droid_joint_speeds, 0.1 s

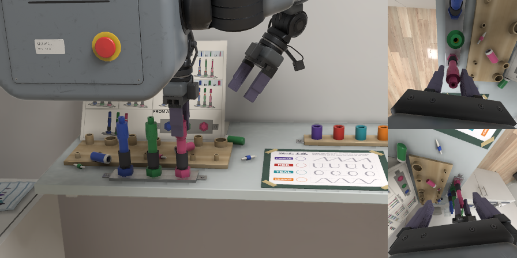R joints 106 48 -123 93 -54 45 22, 466 -215 199, -29 54 -79, -88 -48 0, 94. L joints 97 -4 -110 99 -69 3 96, 362 -74 132, 1 0 -100, 99 -11 1, 39. Torso joints 606. Base. Camera -1018 -364 621, 93 17 -33, 17 -98 -4

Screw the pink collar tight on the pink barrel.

[-0.03, 0.00, -0.01, -0.01, 0.02, -0.02, -0.01, 0.00, -0.08, -0.03, 0.00, -0.03, -0.03, -0.08, 1.36, 0.58, 0.017, 0.000, 0.000, 0.00]
